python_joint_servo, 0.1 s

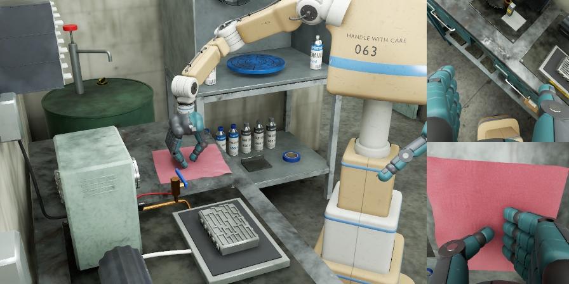R joints -19 66 93 66 -73 47, 283 -611 27, 1 -1 -100, 65 -76 1, 16, tips 0 -21 179, 43 21 183, 14 21 183, -14 21 183, -43 21 183. L joints 27 10 113 20 -103 108, 595 176 248, 53 -21 -82, -6 -98 21, 156, tips 0 97 180, 43 -93 183, 14 -93 183, -14 -93 183, -43 -93 183. Torso joints 677. Camera 1656 127 837, -82 -38 -44, -41 91 -2
right.servo_j([-0.325, 1.154, 1.627, 1.145, -1.268, 0.826])
right.gripper.move(0.016)
right.move_thumb(0.000, -0.021, 0.179)
right.move_index(0.043, 0.021, 0.183)
right.move_middle(0.014, 0.021, 0.183)
right.move_ring(-0.014, 0.021, 0.183)
right.move_little(-0.043, 0.021, 0.183)
left.servo_j([0.469, 0.182, 1.981, 0.351, -1.803, 1.879])
left.gripper.move(0.156)
left.move_thumb(0.000, 0.097, 0.180)
left.move_index(0.043, -0.093, 0.183)
left.move_middle(0.014, -0.093, 0.183)
left.move_ring(-0.014, -0.093, 0.183)
left.move_little(-0.043, -0.093, 0.183)
torso.move(0.677)

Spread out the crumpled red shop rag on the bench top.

right.servo_j([-0.329, 1.159, 1.627, 1.154, -1.262, 0.824])
right.gripper.move(0.047)
right.move_thumb(0.000, -0.042, 0.181)
right.move_index(0.043, 0.035, 0.183)
right.move_middle(0.014, 0.036, 0.183)
right.move_ring(-0.014, 0.033, 0.183)
right.move_little(-0.043, 0.041, 0.185)
